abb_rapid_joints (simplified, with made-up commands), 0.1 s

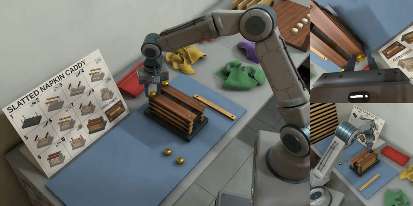R joints 40 37 35 91 -23 59 -115, 590 -151 144, 1 0 -100, 89 45 1, 35. Torso joints 502. Base. Camera 350 759 1091, 17 -66 -73, -97 -24 0
MoveAbsJ [39.9,37.2,34.9,91.0,-23.4,58.7,-115.5], v10, fine, tool0;
g_MoveTo 35.1;
Set_torso [502.3];
Set_base [0.0,0.0,0.0];

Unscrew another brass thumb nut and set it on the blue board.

MoveAbsJ [35.9,35.8,28.4,91.1,-18.5,57.3,-92.7], v300, fine, tool0;
